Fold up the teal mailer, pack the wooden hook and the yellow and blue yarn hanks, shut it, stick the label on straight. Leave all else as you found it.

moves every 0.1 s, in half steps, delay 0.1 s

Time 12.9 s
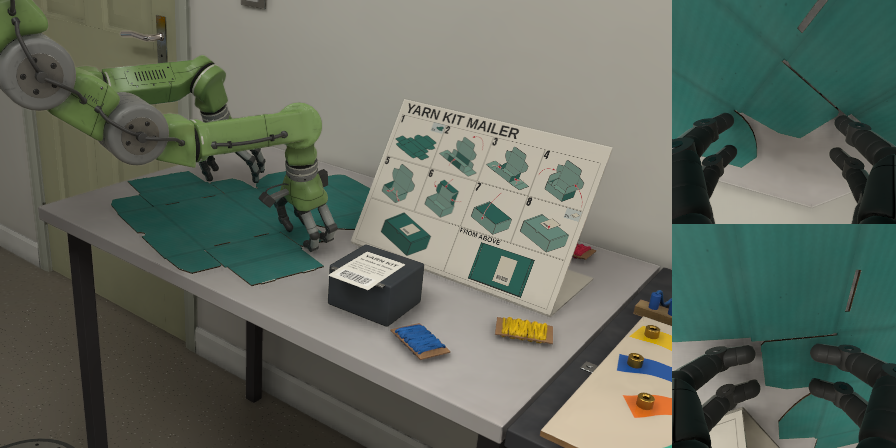C523 R491658599507596525441484579048t518468631i518531631m482531631r482469631e422589540 L446653672522592532405512530099t519558647i518442647m482442647r482558647e364589616

R498474500 L498474500
Lt499500500
hold
L500498500
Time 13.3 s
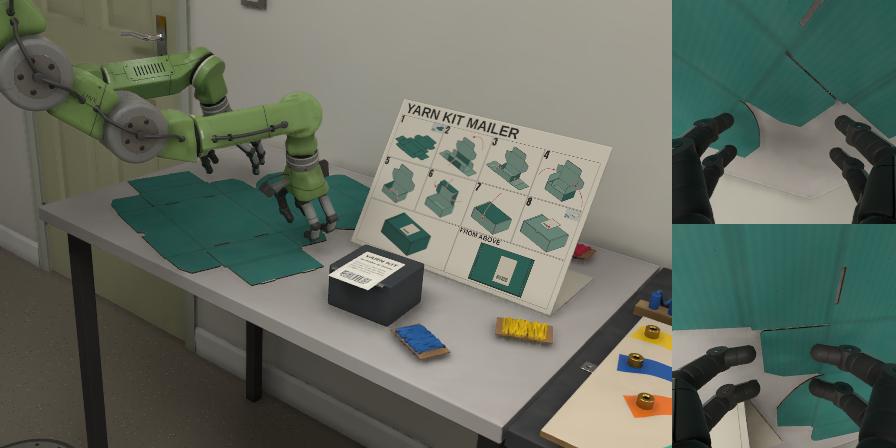C523 R491653599507596526441484579047t518469631i518531631m482531631r482469631e422589540 L446649673522592532405513529100t519558647i518442647m482442647r482558647e364589616

hold
L498498498
R492498494 L492498492498502502500t500495500i500505500m500505500r500495500
R482498486500498502500 L482500484498506504500m500510500
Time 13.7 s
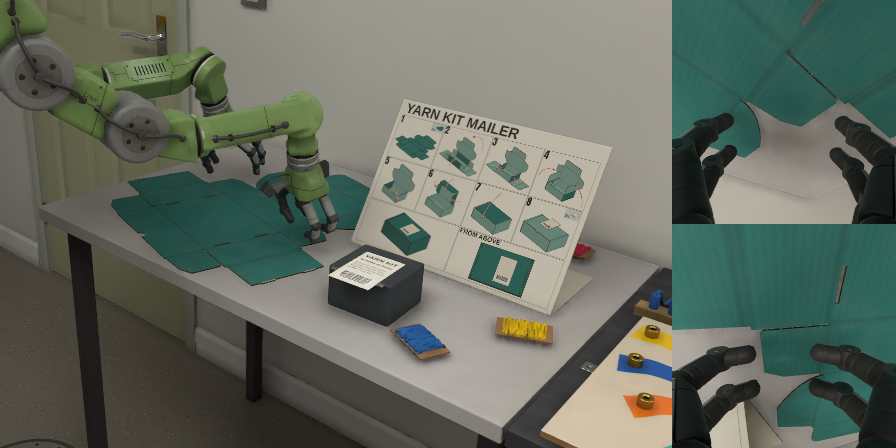C523 R491654599507596525441484579047t518469631i518531631m482531631r482469631e422589540 L446649673522592531405512530099t518558647i518442647m482442647r482558647e364589616

R465500475498494504500 L465502469496514506500i500505500m500505500r500495500
R447500461496492504500 L449504447492522510500t500498500i500505500m500505500r500495500
R429502448494490506500 L434506432488528514500i500505500m500503500r500495500
R418502440492486508500 L424506424488532516500t500498500
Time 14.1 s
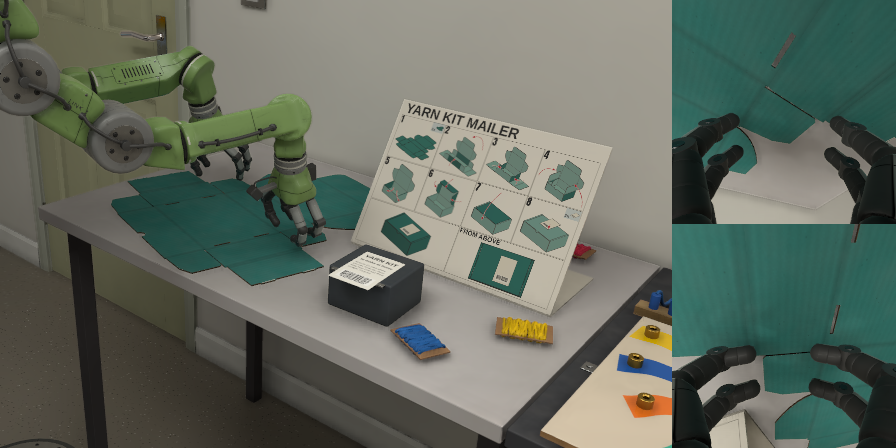C523 R484654594504597524439483577047t518469631i518531631m482531631r482469631e416592536 L440650666520594526408509538089t518553647i518448646m482449647r482552646e359591612

R416502440492486508500 L422508422488534516500t500497500
R416504440492486508500 L422510420486534516500t501500500m500501500
R418504440492486510500e469510479 L422510420486534518500t500495500i500510500m500509500r500490500e447496469
R418504440492486510500 L422510420486534518500t500498500i500501500m500501500r500499500
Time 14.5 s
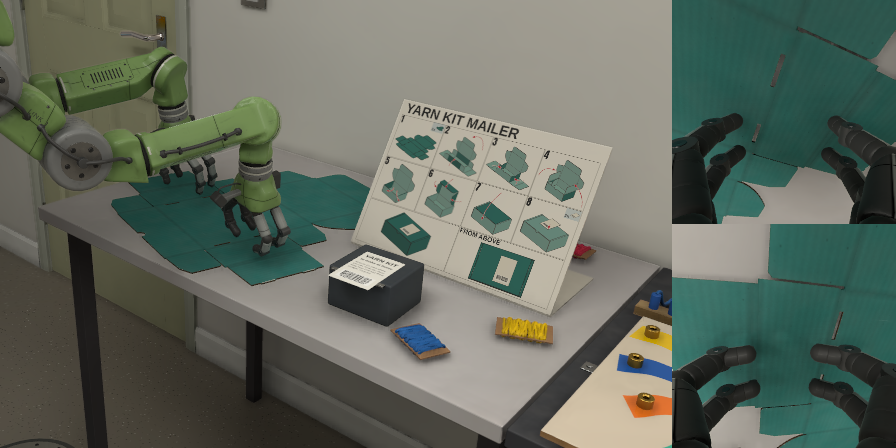C523 R464655580496598519432484571047t518469631i518531631m482531631r482469631e403596527 L421652648513598513421503561083t519551647i518452646m482452647r482548646e346594605

R418504440492488508500 L424510422486534516500t500495500i500505500m500505500r500495500
R420506442492488508500 L426510424488534516500t500500501i500496500m500496500r500504500
R437502454494490506500 L440512438490528514500t500501500
R457502467496492504500 L461522459492518510500t500501500
